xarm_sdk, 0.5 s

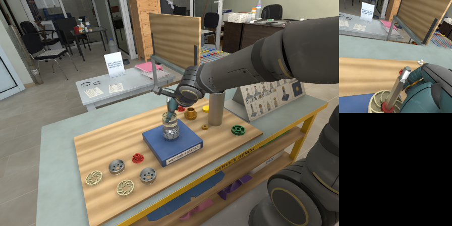R 461 64 928, 27 32 -91, 76 -65 0, 33, tips 14 7 105, 13 67 106, 5 37 53. Base. Camera 7 295 1273, 74 -37 -56, -49 -87 -7
arm.set_servo_cartesian([461.0, 64.0, 928.2, -180.0, -24.9, 49.3])
arm.set_gripper_position(350)
arm.move_thumb(13.9, 6.6, 105.1)
arm.move_index(12.7, 67.5, 105.6)
arm.move_middle(5.1, 37.4, 52.7)
base.move(0.0, 0.0, 0.0)

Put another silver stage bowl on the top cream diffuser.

arm.set_servo_cartesian([460.4, 63.6, 960.1, -180.0, -24.9, 49.3])
arm.set_gripper_position(468)
arm.move_thumb(12.8, 0.8, 105.0)
arm.move_index(12.6, 77.8, 105.6)
arm.move_middle(5.1, 36.4, 58.7)
base.move(0.0, 0.1, 0.0)
